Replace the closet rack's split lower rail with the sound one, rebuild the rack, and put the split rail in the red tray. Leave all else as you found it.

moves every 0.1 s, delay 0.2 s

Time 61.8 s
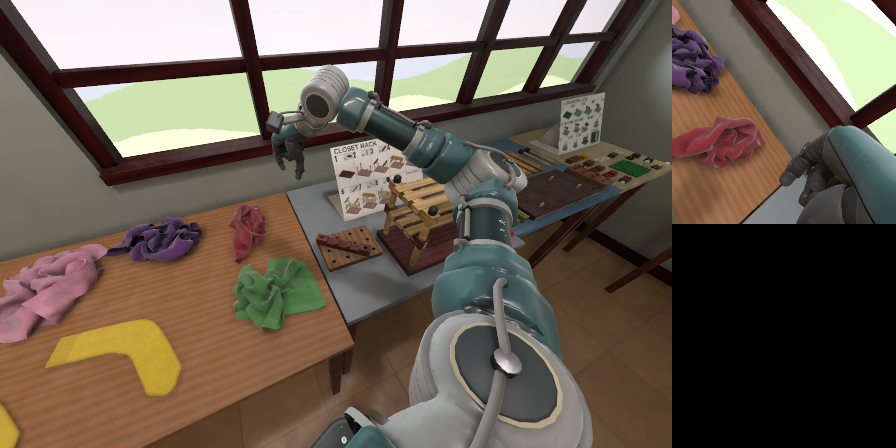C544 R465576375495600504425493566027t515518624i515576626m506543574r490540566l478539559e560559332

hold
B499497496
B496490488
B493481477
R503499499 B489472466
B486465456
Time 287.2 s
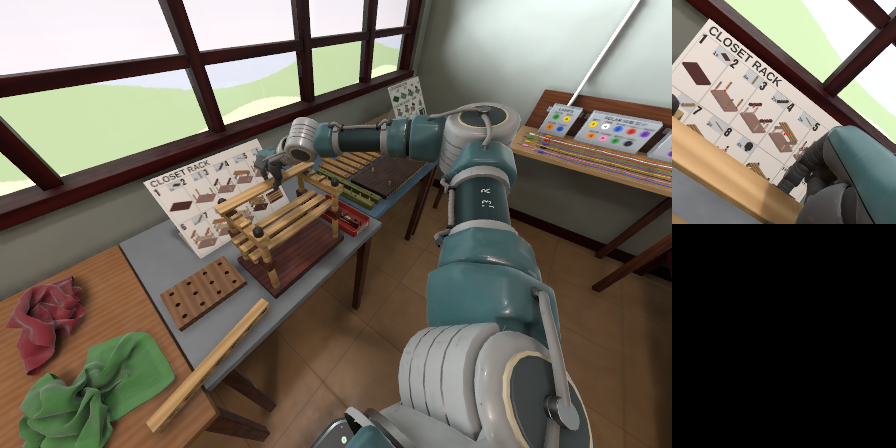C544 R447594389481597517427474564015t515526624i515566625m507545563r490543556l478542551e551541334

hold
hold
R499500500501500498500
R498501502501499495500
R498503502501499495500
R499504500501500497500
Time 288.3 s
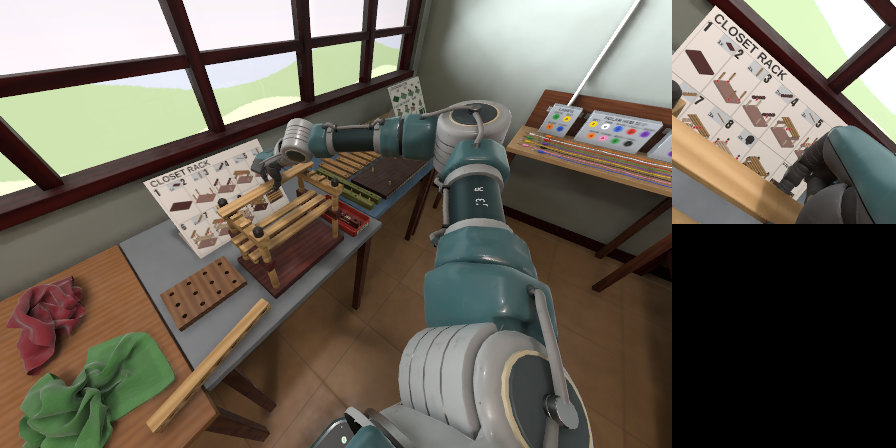C544 R446596390486597519426477563015t515526624i515566625m507545563r490543556l478542551e548541335

R502501500499500501500
R501503500498500502500
R501504498498500502500
R501503497498500502500
R502502495
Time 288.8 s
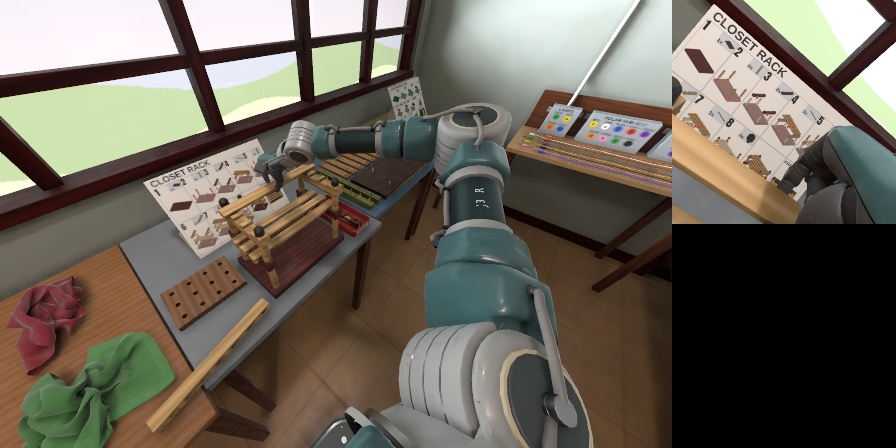C544 R447598390484597517426477563015t515526624i515566625m507545563r490543556l478542551e548542335

R502502495498500499500
R501502496497500496500
R499503499494500493500e486493503
R497502500493500491500
R497502500492500491500
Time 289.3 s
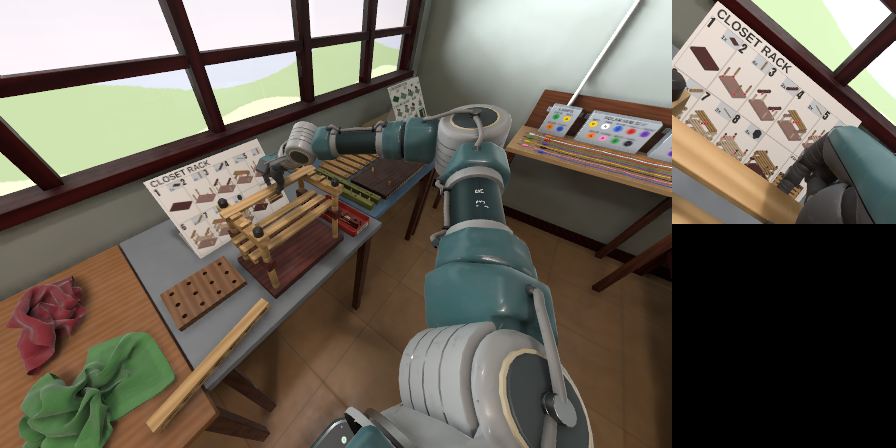C544 R448599389485598514426480564014t515526624i515566625m507545563r490543556l478542551e548542335

R497502500494500493500
R498502500497500496500
hold
R500499498
hold
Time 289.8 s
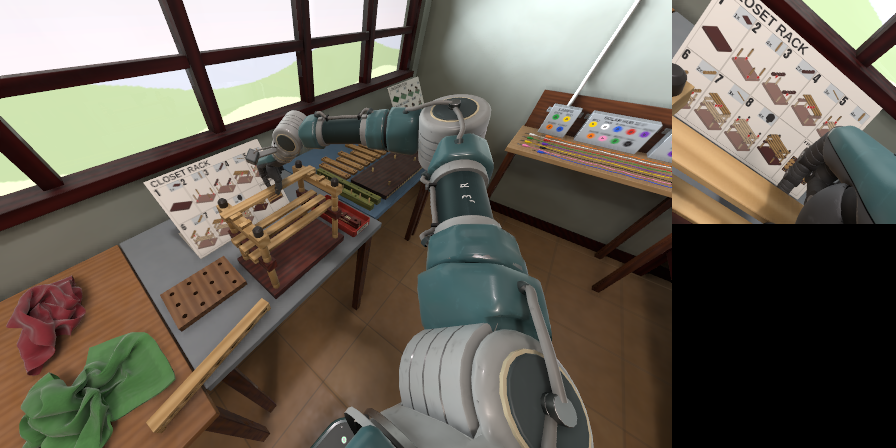C544 R447600390497600503424496565015t515526624i515565625m507545563r490543556l478542551e541539337

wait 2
Ri502487497
hold
Ri502488497
Rt500507499i501494499
Rt500499500i500500499
Ri500501500
Rt500499500i500502500
Rt500499500i500502500
Rt500497500i500503500
Rt500494500i500507500m500499505r500498503l500499501
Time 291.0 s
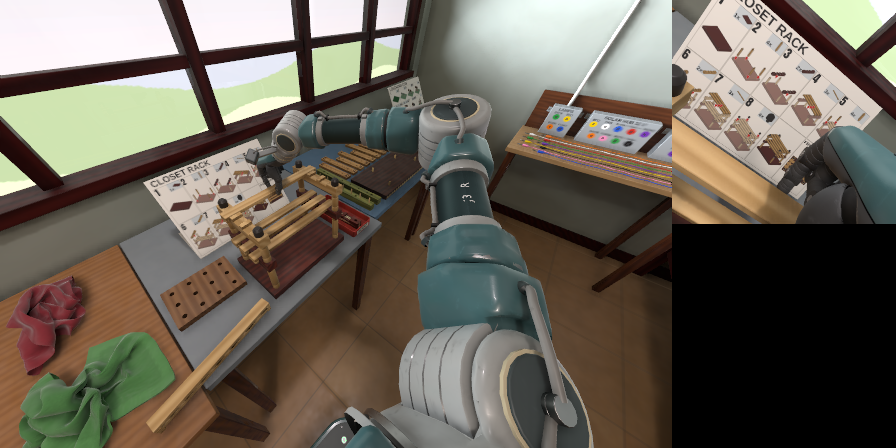C544 R447600390497600503424496565018t515523625i515567625m507545563r490543556l478542551e541539336

Rm500498507r500498506l501498505
Rt500497500m500498508r500498506l500499504
Rm499500506r500500503l500499503
Rt500501500r500500502l500500502
Rm500501503r500500502
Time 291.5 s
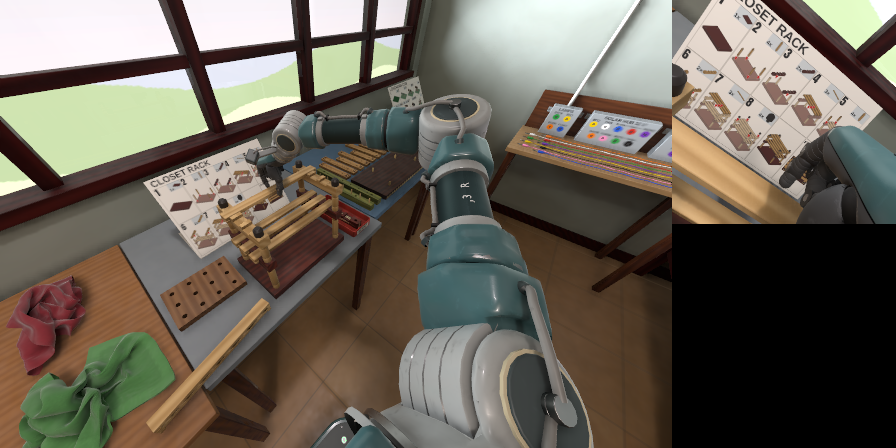C544 R447600390497600503424496565026t515518625i515574625m507543571r490540562l478540555e541539336

Rl501500502
Rm500500501r500500502
Rr500500502l500500502
R500498499r500500502l500500502
R500496499
R500492498
R499486497
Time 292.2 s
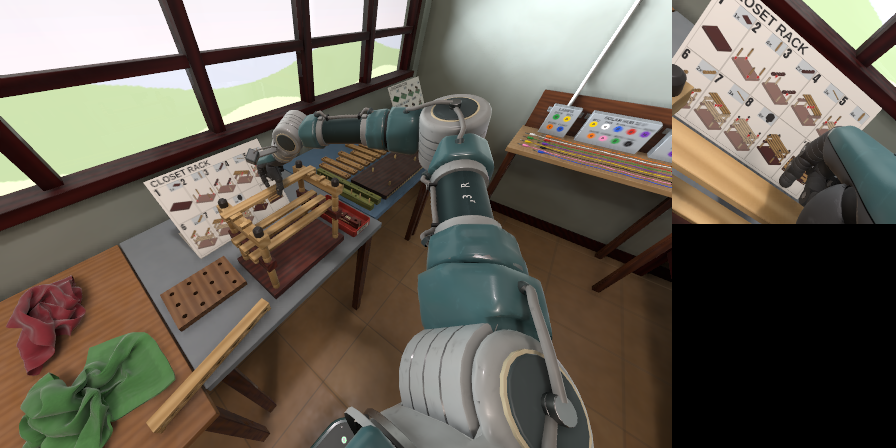C544 R447600390497600503424496565026t515519625i515575625m506544574r490540566l478540559e541539336

R498480495
R493476488
R487474478500499500500
R481476465e495485497
R478479455500498500500e494485497
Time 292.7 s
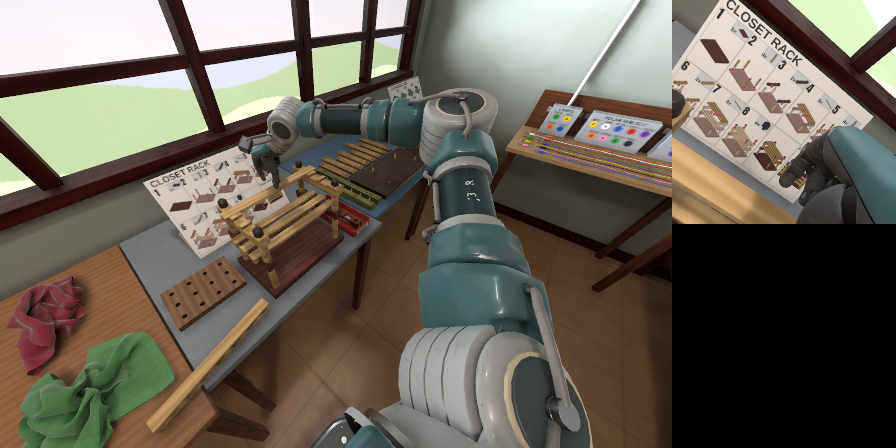C544 R445591387497600503424496565026t515519625i515575625m506544574r490540566l478540559e541537336

R477487448e493486497
R478496445500498500500e491489498
R480507445500498500500e490492499
R482515445500498501500e488496501
R485522447500498501500e486500502
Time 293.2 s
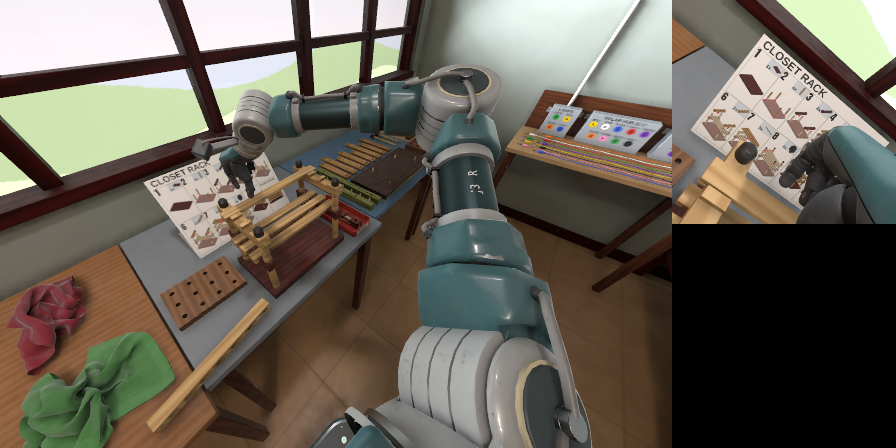C544 R435585364497600503423495563026t515519625i515575625m506544574r490540566l478540559e538530335

R487527448500497500500e484502503
R489532450500497500500e482506504
R490534451e477507504
R492536453500498500500
R492538454500498500500
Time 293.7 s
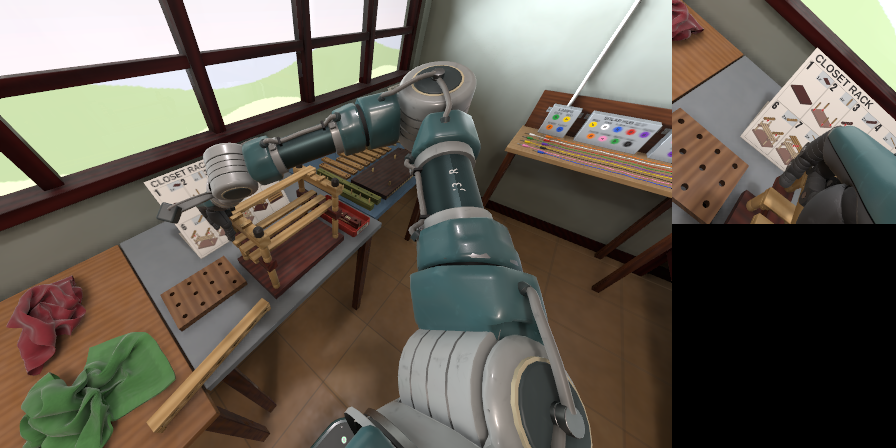C544 R427598339496600504420494560026t515519625i515575625m506544574r490540566l478540559e530529336

R493540455500497501500
R493540457
R493541458501498501500e465525502
R493543459501498500500e463527500
R494544460500498500500e463532497
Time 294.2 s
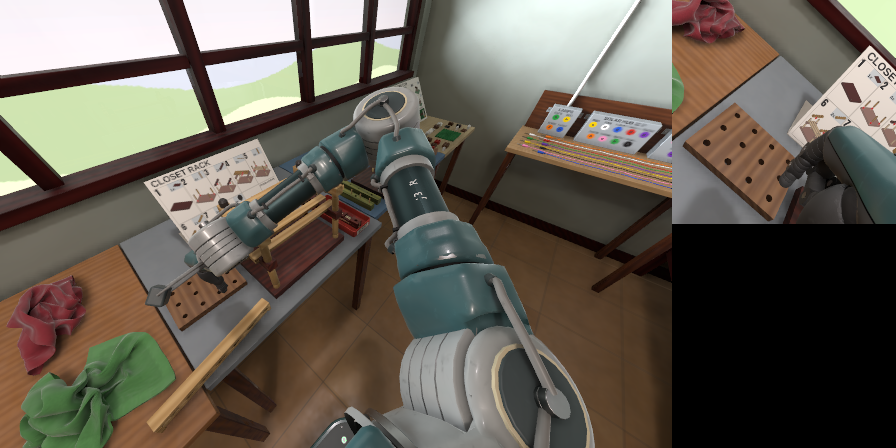C544 R424616319495600504418493557026t515519625i515575625m506544574r490540566l478540559e516538338

R495545461500498500500e466537496
R495543465e468535494
R496540469
R497532477500499501500
R499524486
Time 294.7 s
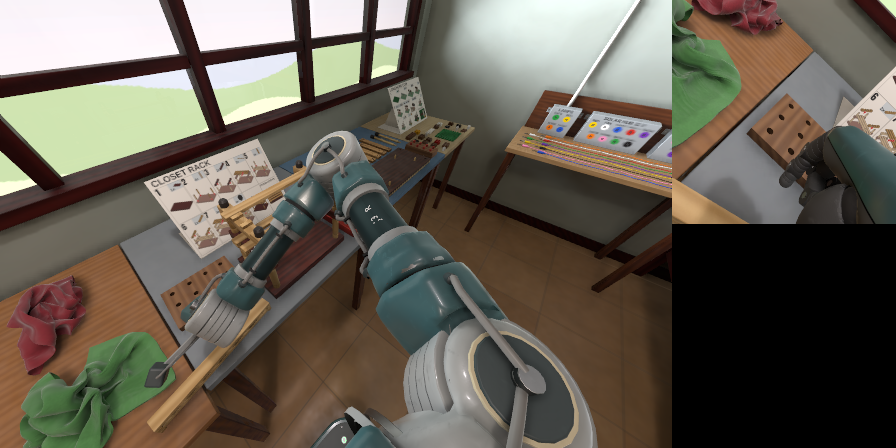C544 R421640298494600505416493554026t515519625i515575625m506544574r490540566l478540559e497554336

R500515494
R500507497
hold
hold
hold
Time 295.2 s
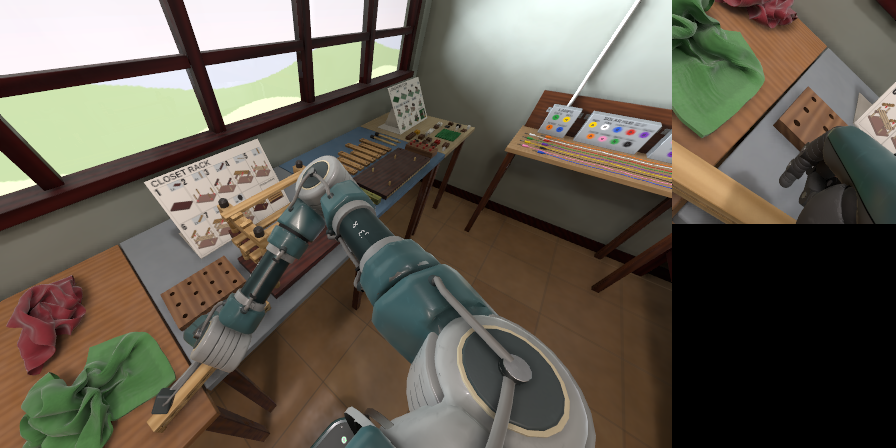C544 R420649293494600504416492553026t515519625i515575625m506544574r490540566l478540559e492564334

hold
hold
R500500500
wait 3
R500504498
R500510498e496503498
R501516498500500499500e496509497
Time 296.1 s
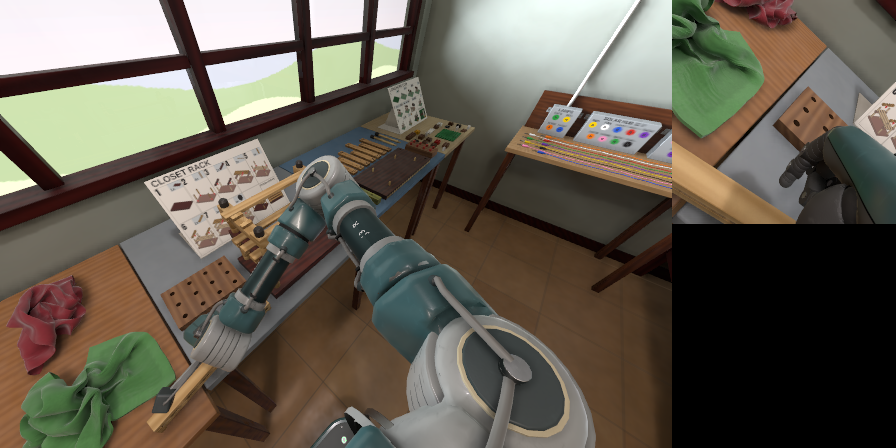C544 R420649294493600504416492553026t515519625i515575625m506544574r490540566l478540559e492564334

R500517499e498511498
R501516499e500511499
R501511499
R500506498
hold
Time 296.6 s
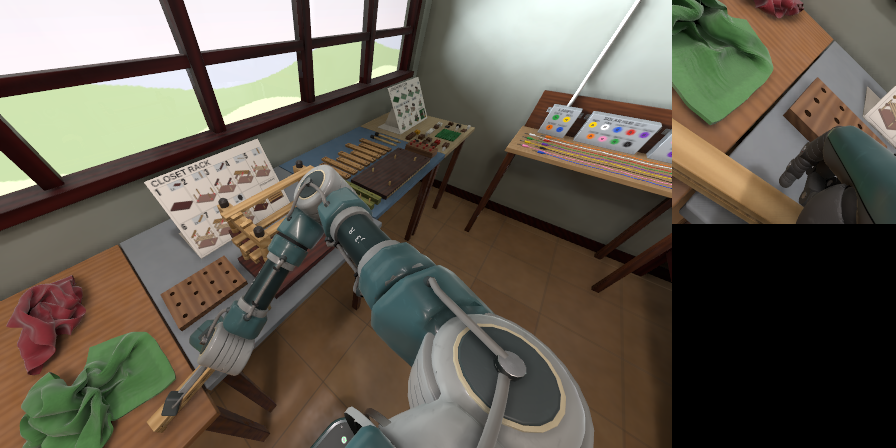C544 R420657293494600504416493553026t515519625i515575625m506544574r490540566l478540559e491568333

hold
R500499499
hold
Rt500506500i500495500
hold
Ri500495500
Rt500505500i500495500
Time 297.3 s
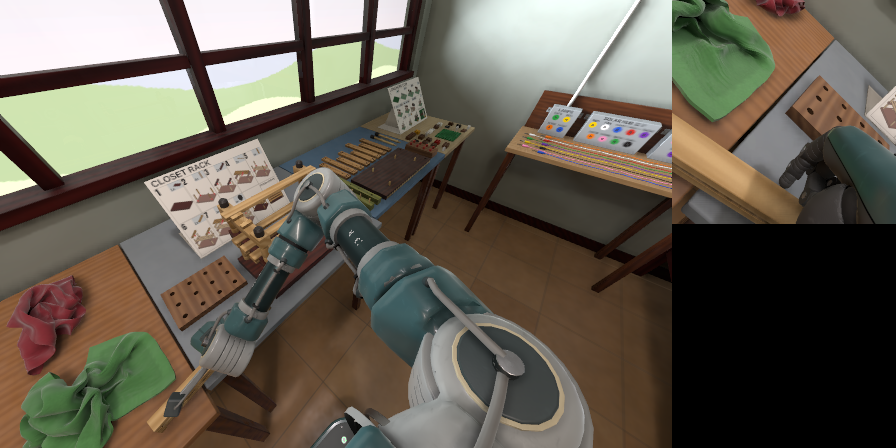C544 R420658293494600504416493553022t515521625i515573625m506544574r490540566l478540559e491569333

Rt500505500i500495500
Rt500505500i500495500
Rt500503499i500497499
Rt501508498i501491498m500500498r500500498l501500499
Rt501513496i502486496m500500497r500500497l501500497
Rt501514496i502486496m500500497
Rt501515496i502485496m500500497r500500497
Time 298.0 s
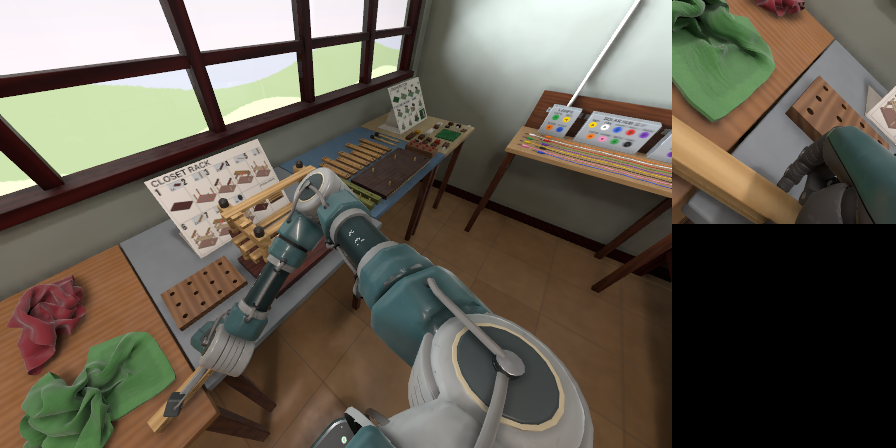C544 R420658293494600504416493553014t515527625i515568625m506544574r490540566l478540559e491569333

R501500498m500500497r500500497l501500498
Rm500500497l501500498
Rm500500497r500500497l500500498
Rm500500497l500500498
hold
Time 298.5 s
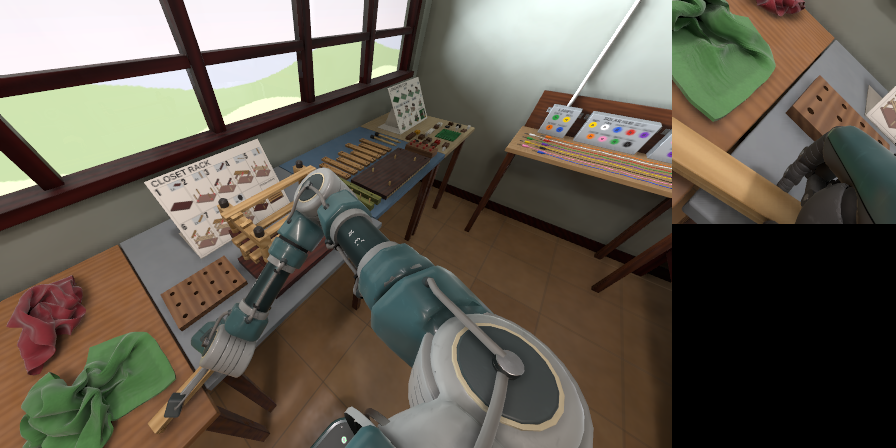C544 R420658293494600504416493553013t515527624i515567625m506544569r490540562l479540556e491569333

R500499499m500500497r500501497l500501498
hold
R500495499
R500489499m500501499r500501499l500501499
R499478499
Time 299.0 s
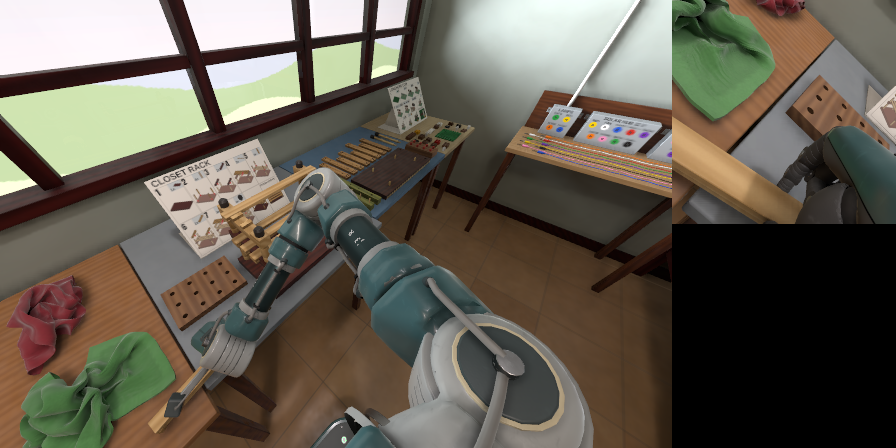C544 R420658293494600504416493553013t515527624i515567625m506544564r490541557l479540552e491569333

R496467501e502476503
R493457503501500501500t502515496r499501499e503467504
R489448506501501501500
R488445506501501501500e505461501
R486442507501501501500e505459499
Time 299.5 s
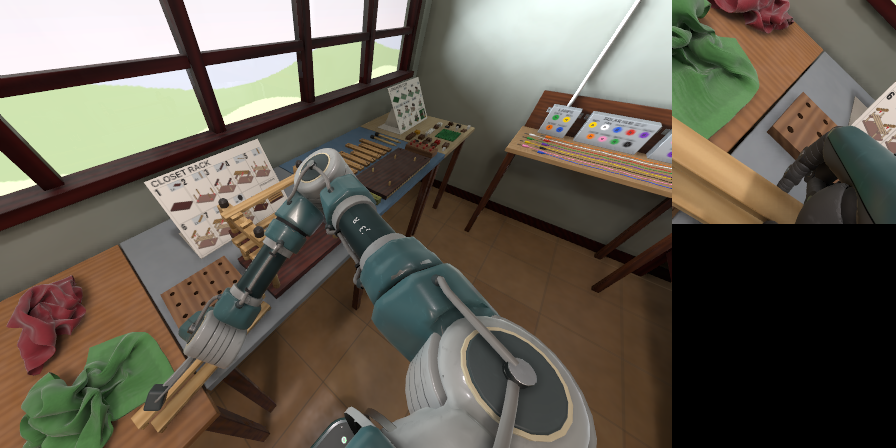C544 R419643294493600505416492553014t515527624i515567625m506545563r490542556l478541551e492560334

R487443507501502501500e505461497
R487443507501502502500e507464496
R488443507502502502500e509467496
R489443509e512468496
R493444514501502502500e518470497
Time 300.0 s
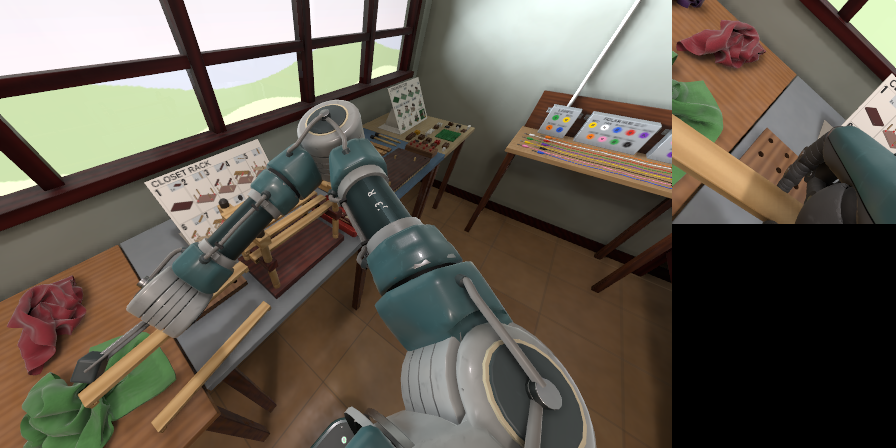C544 R412614298491599507418489556014t515527624i515567625m506545563r490542556l478542551e495541334

R498447521501502502500e525473499
R506453530502502502500e533481502
R513460537502502502500e540488504
R520469543502502502500e546496506
R525478545502502502500e549502506
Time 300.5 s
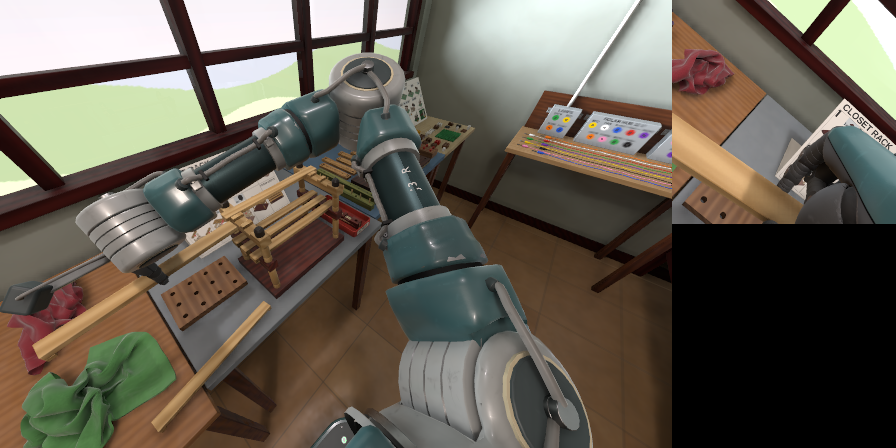C544 R411588310488599509420485558014t515527624i515567625m506545563r490542556l478542551e505527333

R529485547502502502500e550508505
R530490547502502502500e549511503
R530492547502502502500e547513501
R531494547502502502500e544515499
R531496547502502502500e542517498
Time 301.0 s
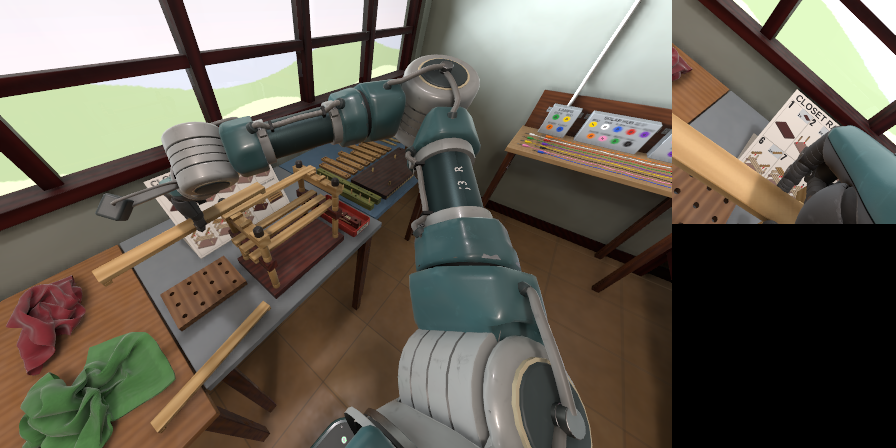C544 R424578334485598512423481560014t515527624i515567625m506545563r490542556l478542551e529527335

R531500548e539517496
R531504547501502501500e535518495
R531508547502502502500e532518494
R531513546502502502500
R530518544502502501500
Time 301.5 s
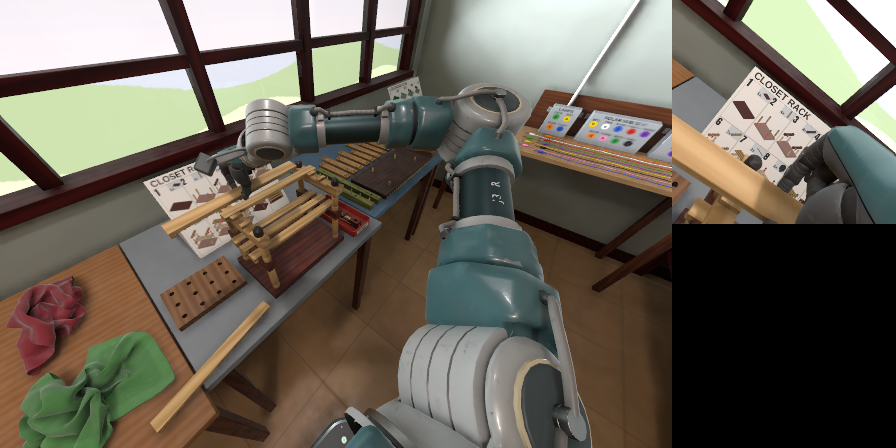C544 R439578356483597515425478562014t515527624i515567625m506545563r490542556l478542551e549535333

R527521540501502501500
R523523533501501501500
R517522523501501501500
R510520512
R503514504
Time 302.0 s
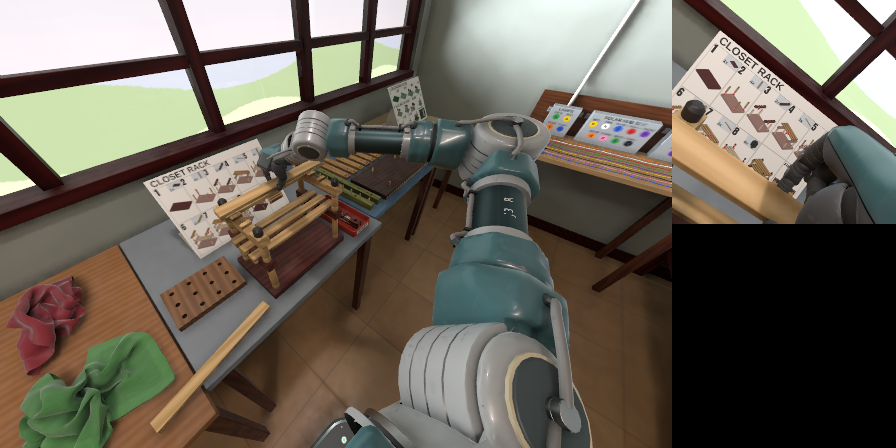C544 R454589379481597517427475563014t515527624i515567625m506545563r490542556l478542551e560544331

hold
R500501498
hold
hold
hold
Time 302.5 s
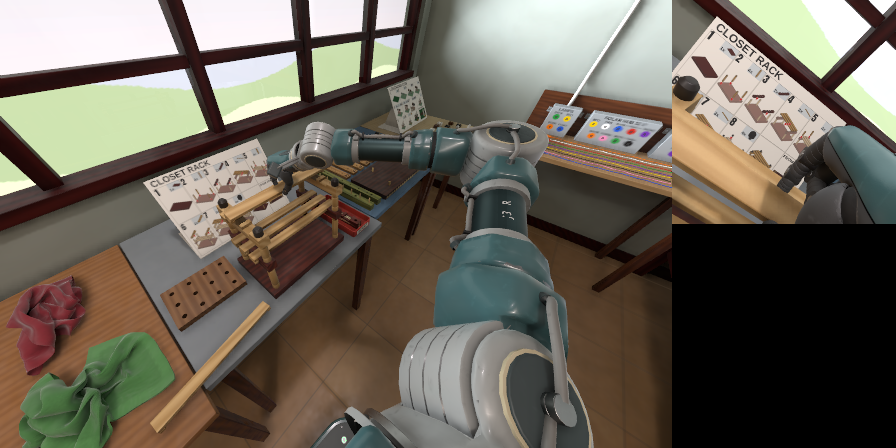C544 R455594382481597518427474564014t515527624i515567625m506545563r490542556l478542551e561546331

hold
R499498498
hold
hold
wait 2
R498500498501499498500
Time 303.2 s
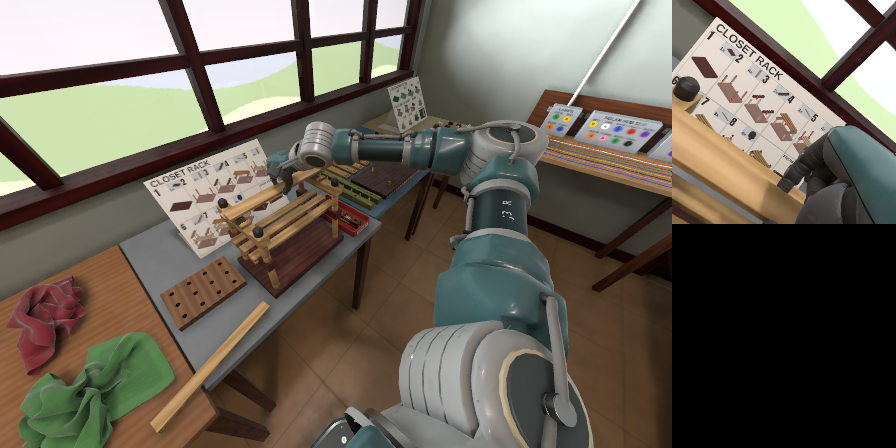C544 R455594382481597518427474564014t515527624i515567625m506545563r490542556l478542551e561546331

R495502499503499496500
R495503499
R498505499501500498500
R501505499t500515496r500501500e500499500
R502504499e499497500
R501502499e500499500
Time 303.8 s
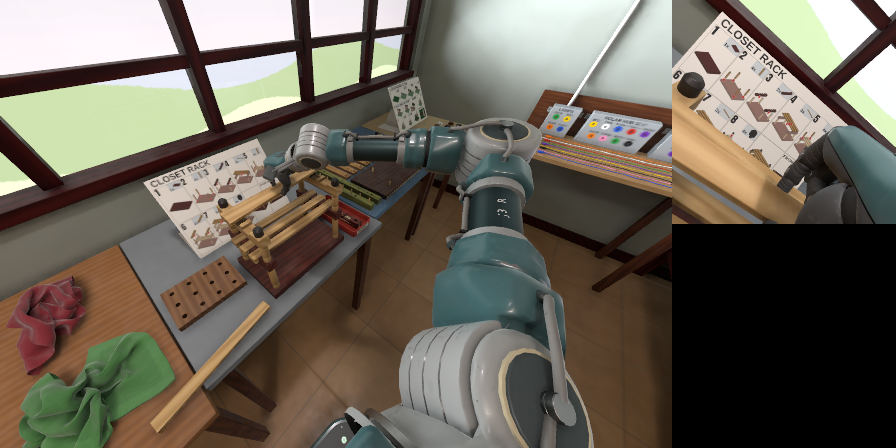C544 R454595382484597520426475562014t515527624i515567625m506545563r490542556l478542551e559546332

R501501499
R501501499
R502502499499500501500
R502504499498500502500
R502504498498500502500
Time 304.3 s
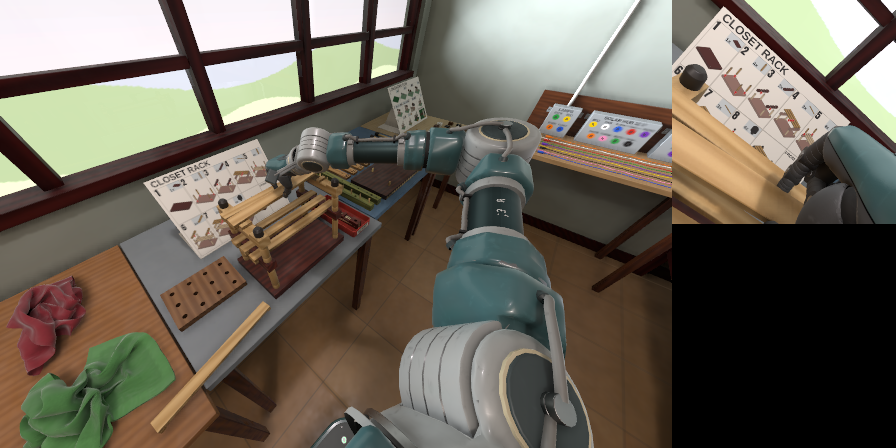C544 R455597382485597520426476563014t514527624i515567625m506545563r490543556l478542551e559546332

R502502496498500502500
R502501495499500500500
R502501495499500499500
R500501497496500495500
R498502499493500492500
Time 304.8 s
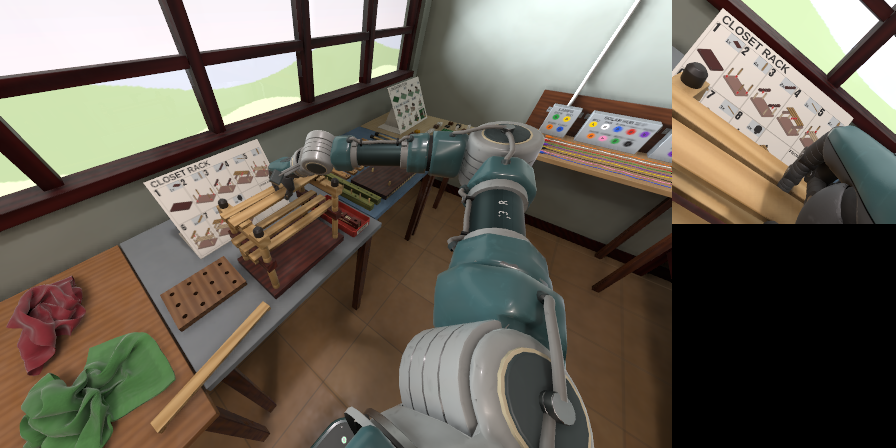C544 R456599382482597517427476563014t514527624i515567625m506545563r490543556l478542551e560547331

R497502500492500491500
R497503501493500491500
R498501500495500494500
hold
hold
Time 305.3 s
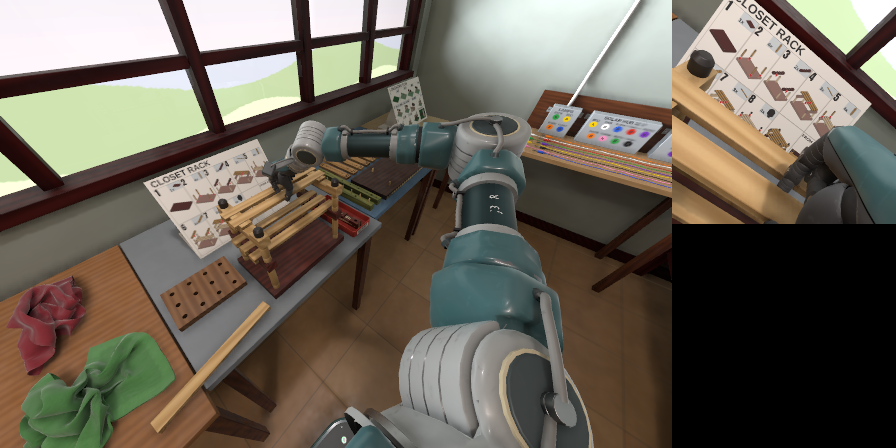C544 R456600382492599508425489565014t514527624i515567625m506545563r490543556l478542551e554544333

Rt502512497i502488497
Rt501504499i501496499
Rt500499500i500501500
hold
Rt500499500i500502500
Rt500498500i500503500
Ri500504500
Rt500498500
Rt500499500i500505501
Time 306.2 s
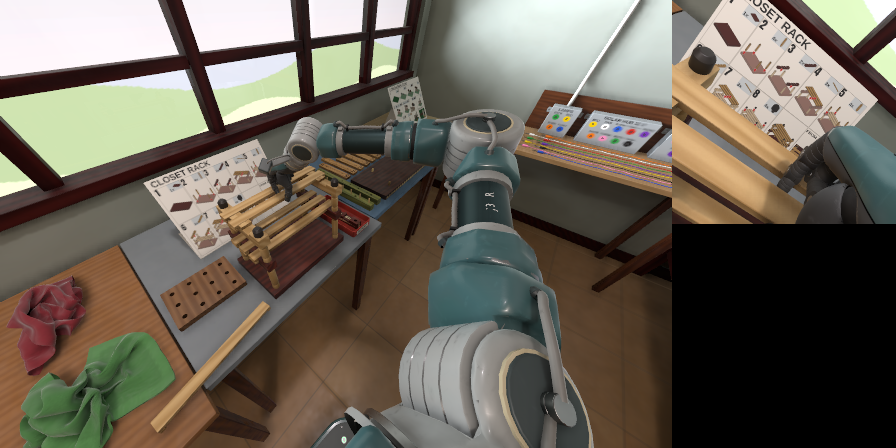C544 R455600382496600505425494565017t515525624i515568625m506545563r490543556l478542551e553544334

hold
R500500498
Ri500504500
R500499498
R500496499
